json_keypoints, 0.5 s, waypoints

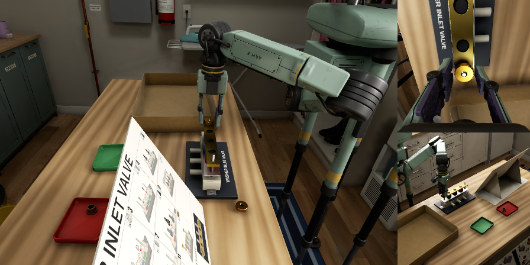R 574 139 1005, 0 0 -100, 100 -5 0, 36. Base. Camera 638 844 1383, -4 -85 -52, -100 2 4
{"arm": {"points": [573.7, 139.6, 1125.4, 545.6, 140.7, 1005.4, 601.7, 138.1, 1005.4]}, "base": [0.0, 0.0, 0.000]}

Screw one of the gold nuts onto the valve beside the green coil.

{"arm": {"points": [574.1, 139.4, 1125.5, 559.8, 115.0, 1005.5, 588.3, 163.5, 1005.4]}, "base": [-0.2, 0.1, 0.000]}
